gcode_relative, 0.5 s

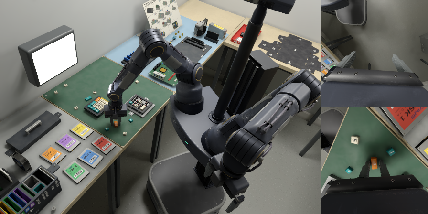R 443 -219 13, 0 0 -100, 97 -25 0, 27. L 327 413 357, 0 0 -100, 0 100 0, 110. Base. Camera 707 623 1054, -37 -60 -71, -90 42 11

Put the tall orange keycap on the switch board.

T1 G91 G1 X-0.1 Y0.6 Z9.4 A0.0 B0.0 C0.0 S12.9
